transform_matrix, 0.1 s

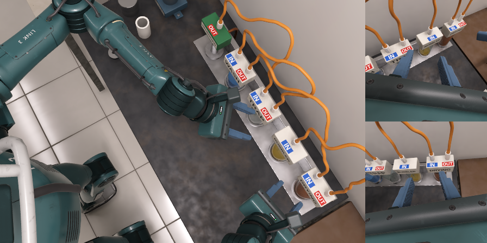R 535 -229 250, 77 14 -63, 17 -98 0, 50. L 544 -46 253, 60 -49 -63, -65 -76 -3, 50. Base. Camera 320 -148 1140, 11 20 -97, 87 -50 0
right matrix: 0.620 0.174 0.765 0.535 0.110 -0.985 0.135 -0.229 0.777 0.001 -0.629 0.250; gripper: 0.050
left matrix: 0.468 -0.648 0.601 0.544 -0.430 -0.761 -0.486 -0.046 0.772 -0.031 -0.635 0.253; gripper: 0.050
base: 0.000 0.000 0.000

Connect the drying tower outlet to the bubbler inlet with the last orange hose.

done
